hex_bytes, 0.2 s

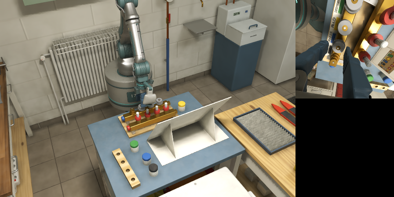R -77 1000 1192, -3 100 -1, 47 0 -88, 46. Base. Camera 1973, -3 63 78, 100 5 0

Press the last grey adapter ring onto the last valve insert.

8D283C71C80580F6307E8800800800
